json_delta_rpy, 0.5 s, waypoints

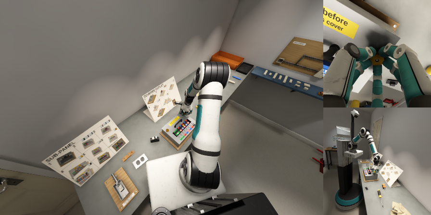R 541 -177 116, 0 1 -100, 12 -99 -1, 19, tips 0 -18 146, 17 -5 146, 10 14 147, -10 15 146, -16 -6 146. Base. Camera 17 167 921, 62 -15 -77, -23 -97 0

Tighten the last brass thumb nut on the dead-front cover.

{"arm": {"position": {"x": 0.0, "y": 0.3, "z": 0.1}, "rotation": {"roll": -0.2, "pitch": 0.2, "yaw": -60.9}, "grip": 0.03, "thumb": {"thumb_x": 0.0, "thumb_y": 22.1, "thumb_z": -13.5}, "index": {"index_x": -28.9, "index_y": 7.3, "index_z": -20.0}, "middle": {"middle_x": -18.4, "middle_y": -24.6, "middle_z": -21.4}, "ring": {"ring_x": 15.2, "ring_y": -24.9, "ring_z": -20.0}, "little": {"little_x": 27.0, "little_y": 8.9, "little_z": -19.0}}}
